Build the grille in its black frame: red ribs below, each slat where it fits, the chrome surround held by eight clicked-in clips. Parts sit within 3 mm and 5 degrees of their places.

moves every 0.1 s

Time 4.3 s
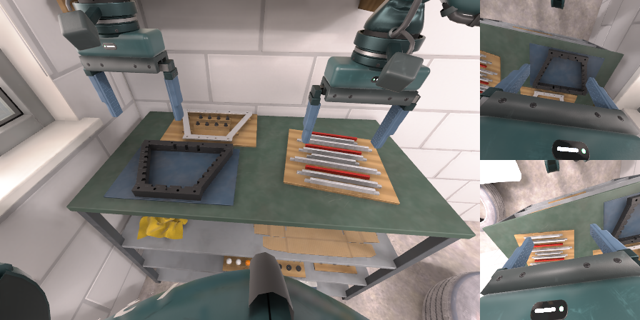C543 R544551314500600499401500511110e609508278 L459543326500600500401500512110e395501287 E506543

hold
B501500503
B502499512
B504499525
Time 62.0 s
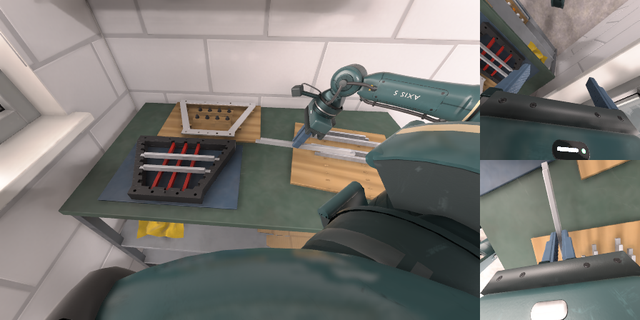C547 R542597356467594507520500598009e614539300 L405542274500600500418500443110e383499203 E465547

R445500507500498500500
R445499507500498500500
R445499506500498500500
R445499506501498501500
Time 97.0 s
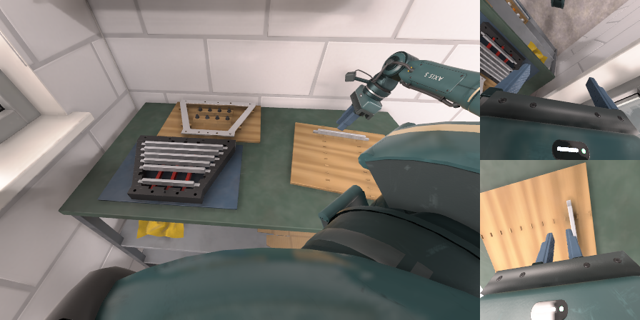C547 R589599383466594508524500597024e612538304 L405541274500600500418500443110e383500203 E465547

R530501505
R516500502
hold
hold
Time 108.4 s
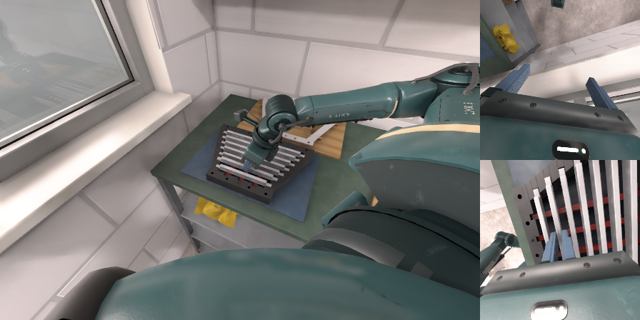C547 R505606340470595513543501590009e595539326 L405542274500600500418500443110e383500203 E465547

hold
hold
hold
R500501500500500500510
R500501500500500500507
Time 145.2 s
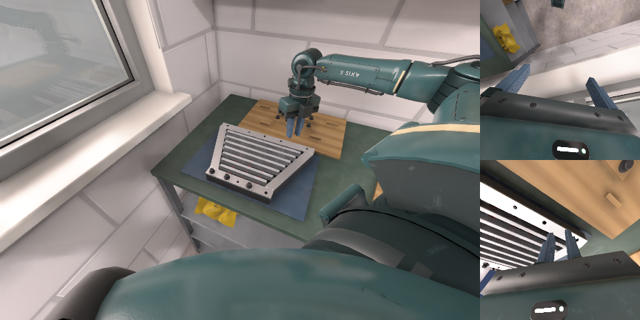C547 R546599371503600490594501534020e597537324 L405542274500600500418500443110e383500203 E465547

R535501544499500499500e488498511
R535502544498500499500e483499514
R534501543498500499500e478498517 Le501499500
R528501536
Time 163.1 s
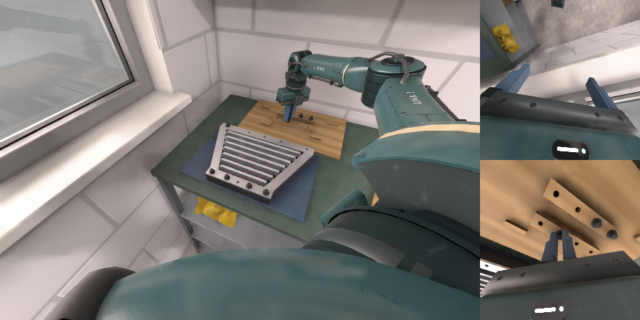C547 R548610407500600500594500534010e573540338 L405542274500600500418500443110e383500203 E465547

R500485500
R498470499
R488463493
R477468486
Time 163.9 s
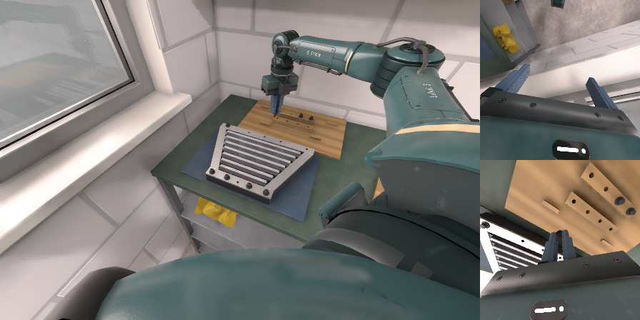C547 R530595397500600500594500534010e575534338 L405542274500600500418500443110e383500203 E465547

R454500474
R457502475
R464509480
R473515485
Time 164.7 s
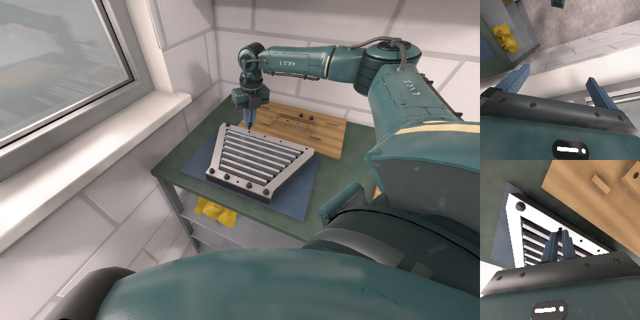C547 R508599384500600499594500534010e568534340 L405542274500600500418500443110e383499203 E465547

R501503500
R501507499
R501510499
R500510500
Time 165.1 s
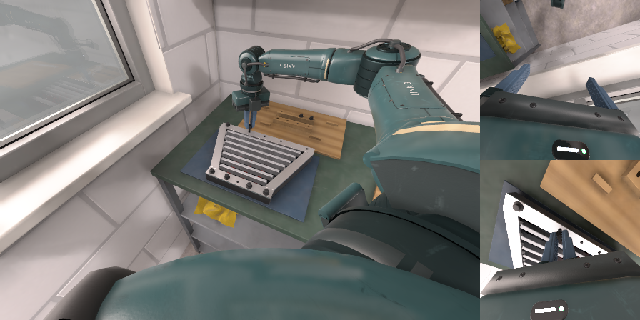C547 R508602384500600499594500534010e568535340 L405542274500600500418500443110e383499203 E465547

R499511500
R500512500
R500513500
R500513500
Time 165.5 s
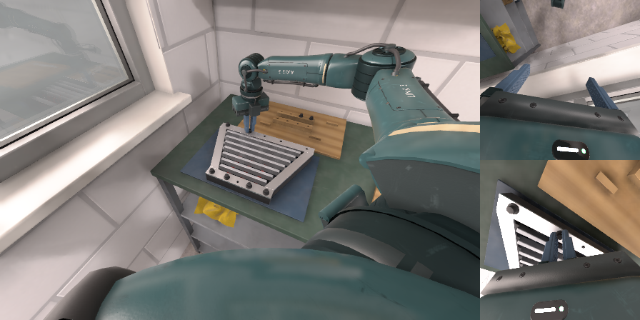C547 R508606384500600499594500533010e568537341 L405542274500600500418500443110e383499203 E465547

hold
hold
R500505500
R500500500
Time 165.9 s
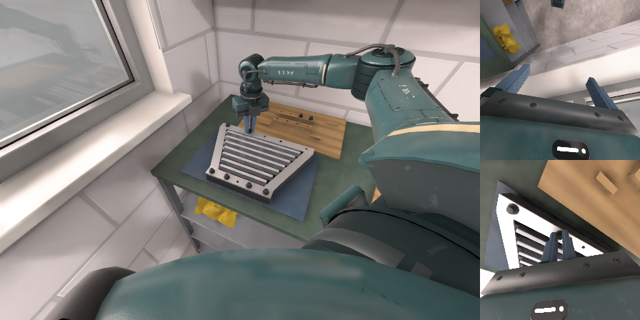C547 R508606384500600500594500533010e568537341 L405542274500600500418500443110e383500203 E465547

R499499500
hold
hold
hold
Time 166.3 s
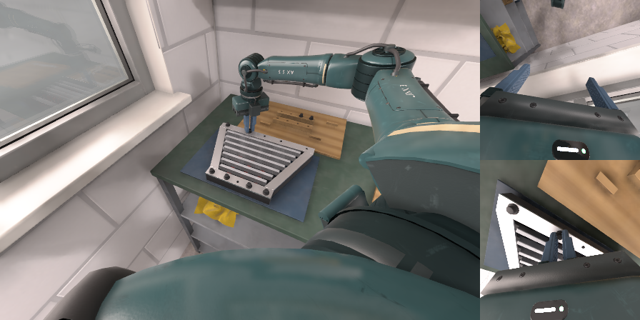C547 R508606384500600499594500534010e568537341 L405542274500600500418500443110e383499203 E465547

R499499500501500500510
hold
R500499500500500500500
R501500500
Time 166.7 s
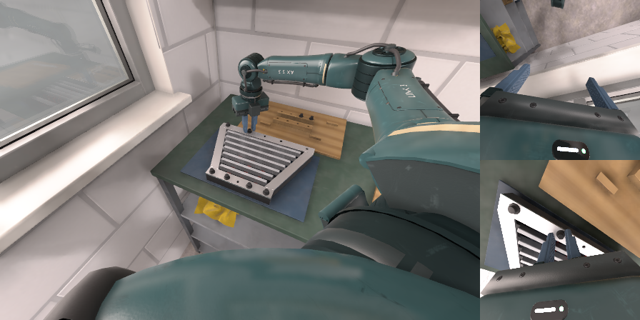C547 R508605384500600500594500534020e568537341 L405542274500600500418500443110e383499203 E465547

hold
hold
R504486502
R510475505
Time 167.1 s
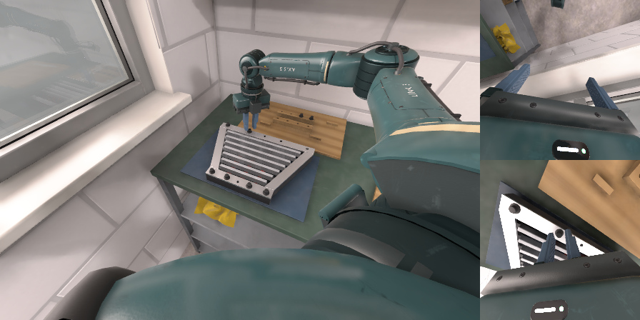C547 R509603384500600500594500534020e569536340 L405542274500600500418500443110e383499203 E465547

R524480513501500500500
R537493520
R544500525501500501500e518498492
R545501525502500501500
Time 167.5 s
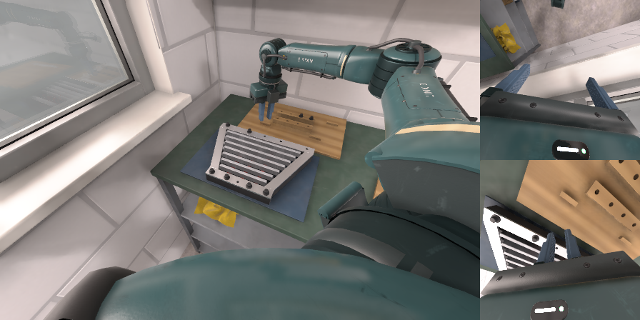C547 R525598393499600502594500534020e575535338 L405542274500600500418500443110e383500203 E465547

R545501524
R545502524501500500500
R544502525502500500500
R544501524
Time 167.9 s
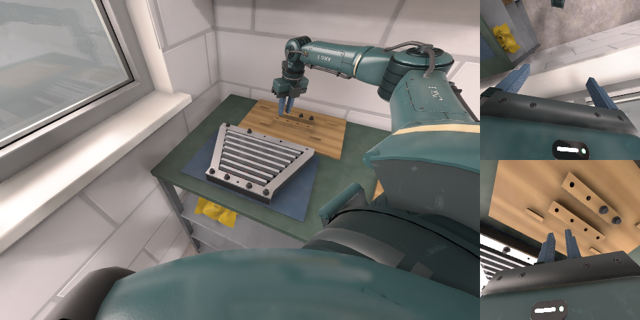C547 R544599404499600504594500534020e579536336 L405542274500600500418500443110e383500203 E465547

R545501524502500501500
R543501524
R537501521502500500500
R528501516
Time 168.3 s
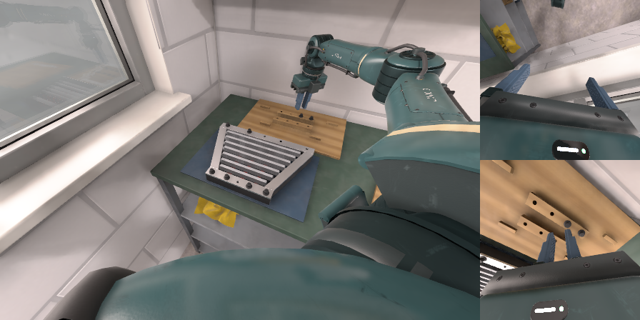C547 R561599413498600506594500534020e578537337 L405542274500600500418500443110e383500203 E465547

R516501509
hold
hold
hold
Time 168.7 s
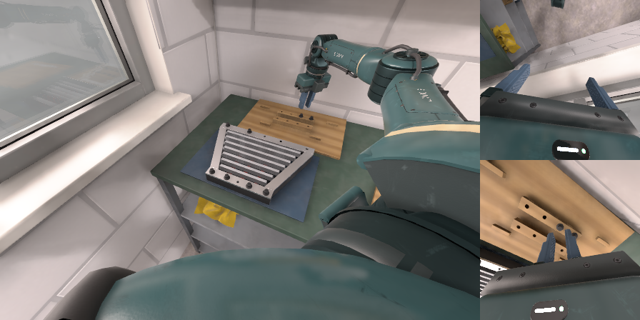C547 R564600415498600506594500534020e576538338 L405542274500600500418500443110e383500203 E465547

R500510501
R499520501
R499524501
R500521500
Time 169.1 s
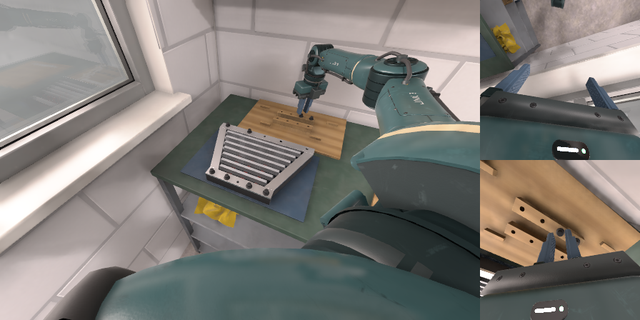C547 R564607415498600506594500534020e574540338 L405542274500600500418500443110e383500203 E465547

R500512500
R500504500
hold
hold
R500500500500500500480
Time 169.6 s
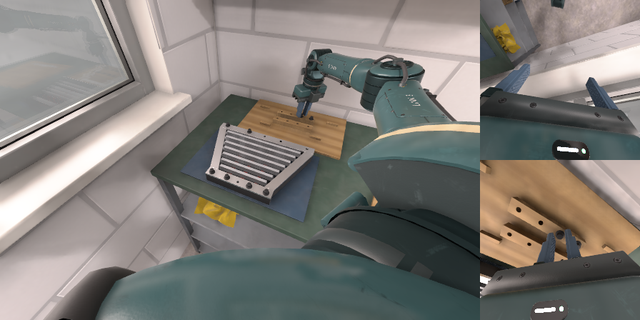C547 R564609415498600506594500534020e574542338 L405542274500600500418500443110e383500203 E465547

hold
hold
hold
hold
hold
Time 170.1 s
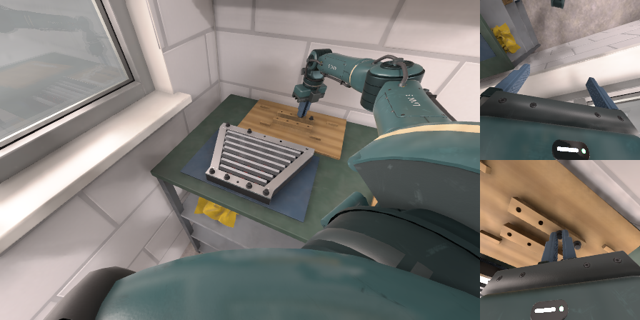C547 R563609415498600506594500534010e574542338 L405542274500600500418500443110e383500203 E465547

R500482500
R498466497
R491464485
R483473472
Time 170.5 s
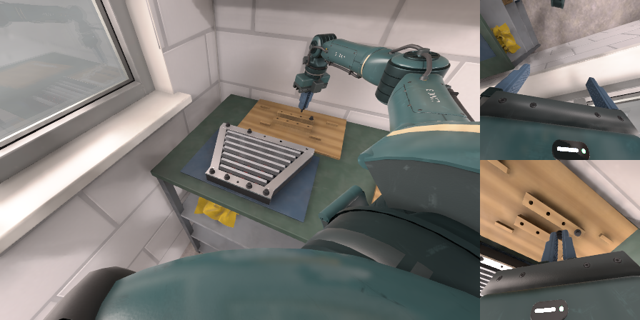C547 R562599413498600507594500534010e579537336 L405542274500600500418500443110e383500203 E465547

R477485462
R472495456
R470500453
R469500452
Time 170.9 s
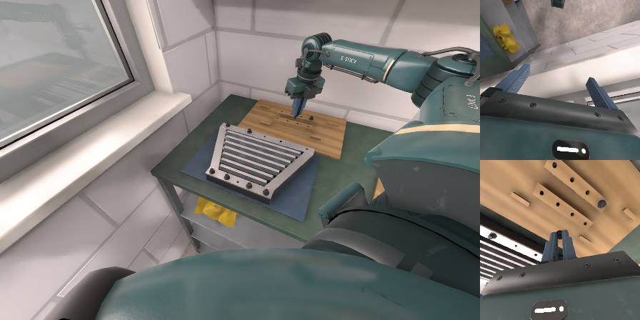C547 R549595392498600507594499534010e592536328 L405542274500600500418500443110e383500203 E465547

R469501452
R470502453
R474509460
R480516469e503499497 Le500500499
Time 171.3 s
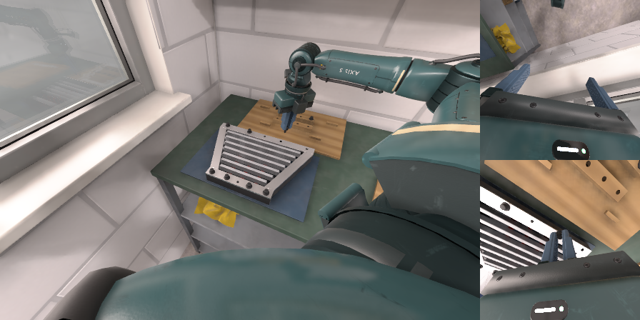C547 R538597374498600506594500534010e597537324 L405542274500600500418500443110e383500203 E465547

R488514482
R495505493
R499501498500500500500
hold
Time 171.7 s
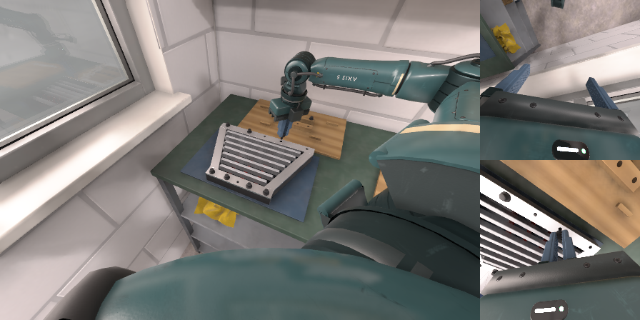C547 R535599371498600506594500534010e597536324 L405542274500600500418500443110e383499203 E465547

hold
R500503501
R500507501
R500509500
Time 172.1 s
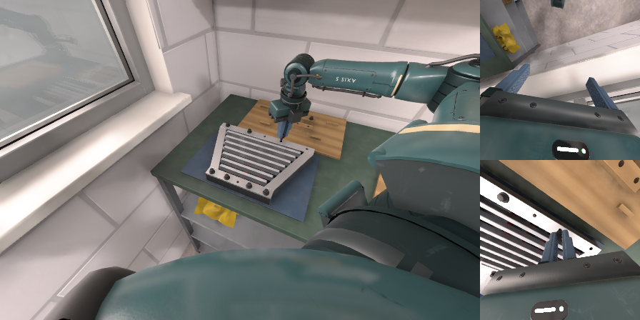C547 R535601371498600506594500534010e597536324 L405542274500600500418500443110e383499203 E465547

R500510500
R500511500
R500512500
R500512500
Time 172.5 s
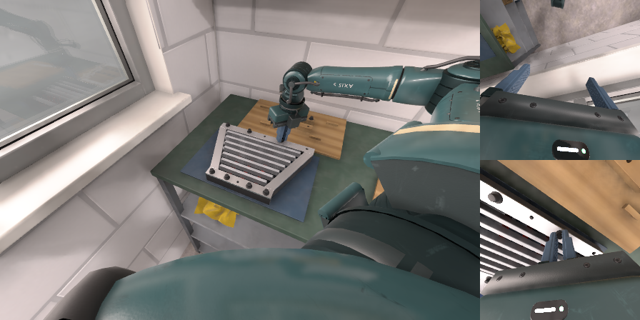C547 R535605371498600506594500534010e596537324 L405542274500600500418500443110e383499203 E465547

R500511500
R500512500
hold
R500506500
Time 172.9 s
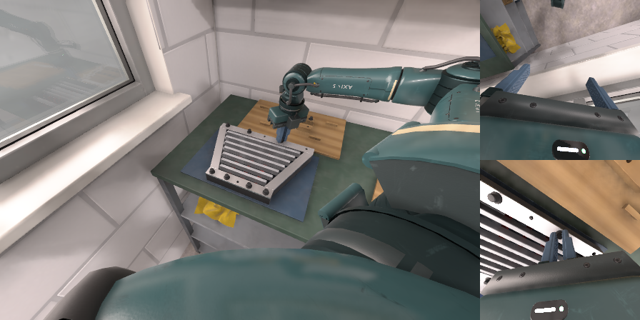C547 R535606372498600507594500534010e596537325 L405542274500600501418500443110e383500203 E465547

R500500500
R500499500
hold
hold
hold
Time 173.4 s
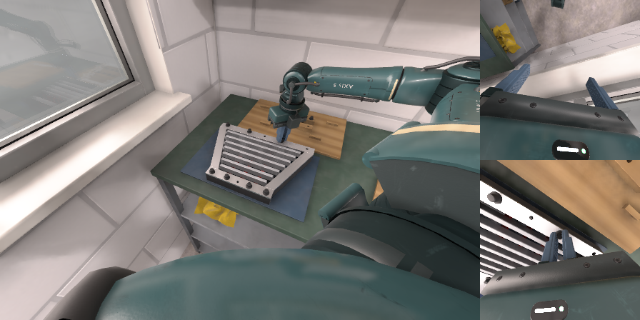C547 R536605371498600506594500534010e596537324 L405542274500600500418500443110e383499203 E465547

R499498500500500500510
hold
hold
hold
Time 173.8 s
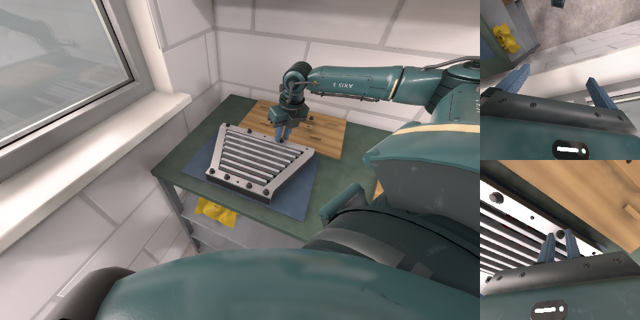C547 R535605371498600506594500534020e596537324 L405542274500600500418500443110e383499203 E465547

R501501500
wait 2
R500500500
hold
R500498500
R503488503
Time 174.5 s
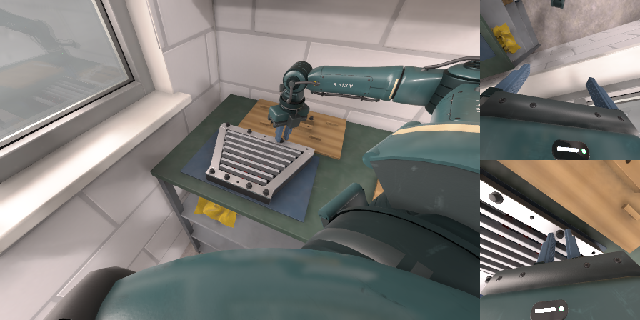C547 R536604371498600506594500534020e596537324 L405542274500600500418500443110e383499203 E465547

R508477508
R519481520499500500500
R529492531498500500500
R535500536498500499500
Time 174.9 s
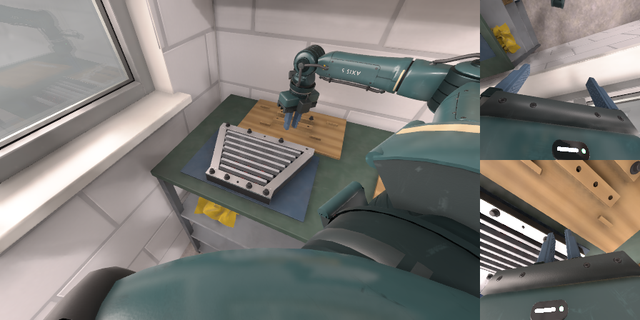C547 R543598379498600505594500534020e597536324 L405542274500600500418500443110e383499203 E465547

R536502537498500499500
R536502537498500499500
R536502537e485497512
R536501538499500499500e480497514
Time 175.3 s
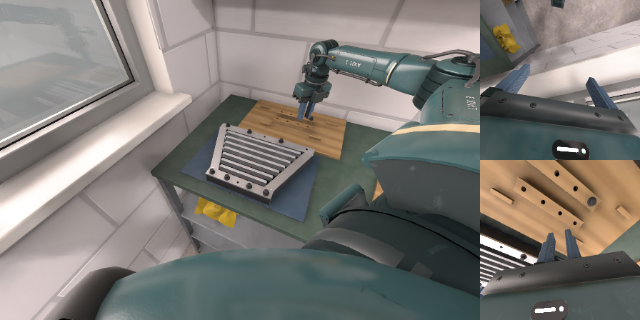C547 R560600397499600502594501534020e593537327 L405542274500600500418500443110e383500203 E465547

R535501537499500499500e475499517
R531502532499500499500e472502520
R525501527499500499500
R515501516
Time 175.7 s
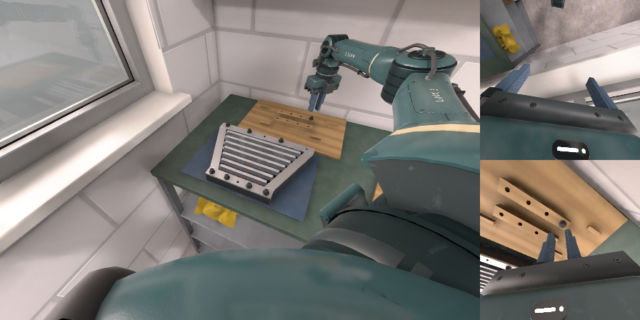C547 R572599410500600499594501534020e581536335 L405542274500600500418500443110e383499203 E465547

hold
hold
hold
R500510501
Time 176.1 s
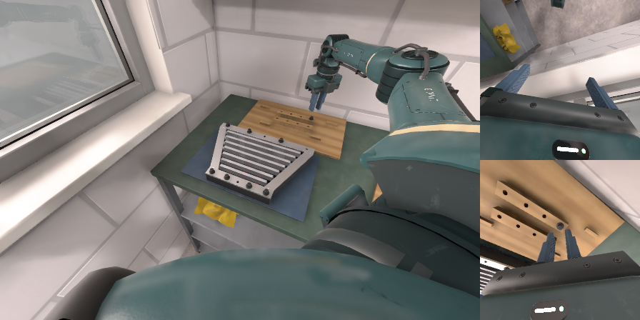C547 R573600411500600500594500534020e579537336 L405542274500600500418500443110e383499203 E465547

R500521501
R500525501
R500521500
R500512500
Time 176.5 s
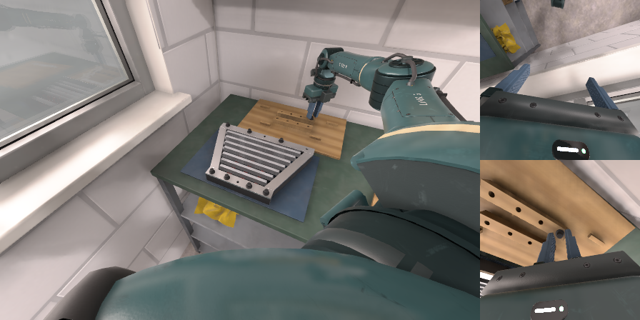C547 R573608411500600500594500534020e577540337 L405542274500600500418500443110e383499203 E465547

R500505500
hold
hold
R500499500500500500480
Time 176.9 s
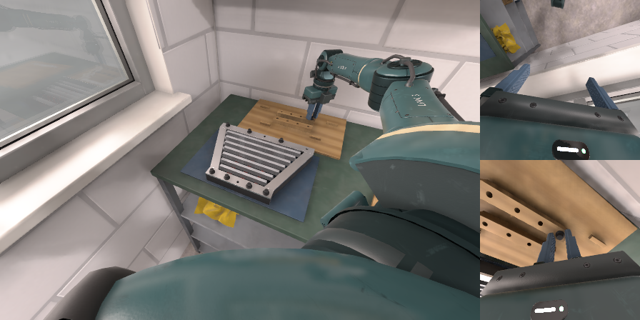C547 R573610411500600500594500534020e577541337 L405542274500600500418500443110e383499203 E465547

hold
hold
hold
hold
hold
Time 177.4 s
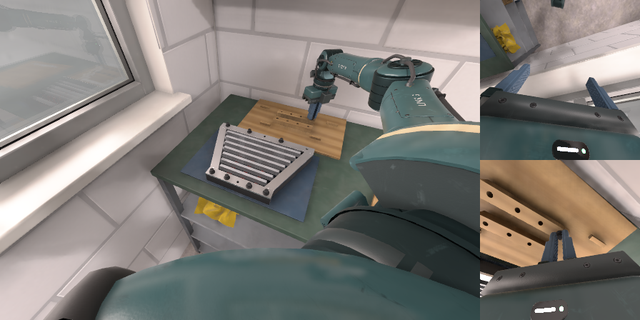C547 R573609411500600500594500534010e577541337 L405542274500600500418500443110e383499203 E465547

R500483500
R499467497
R495464485
R490472471
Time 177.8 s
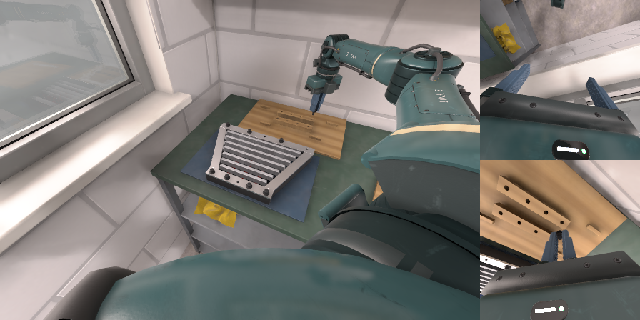C547 R571597407500600500594500534010e582536334 L405542274500600500418500443110e383499203 E465547

R486483459
R483493452
R482500447
R481501446
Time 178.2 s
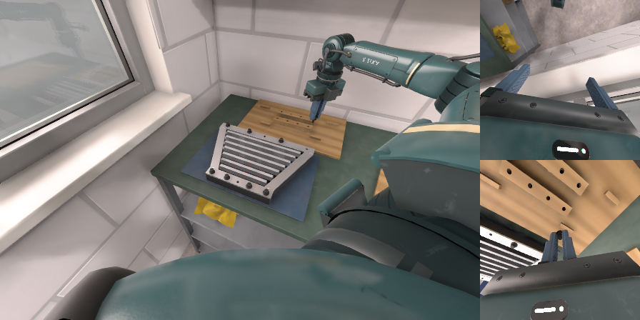C547 R564595386500600501594499534010e599536322 L405542274500600500418500443110e383499203 E465547

R481501447
R481502448499500500500
R483508454
R487515463
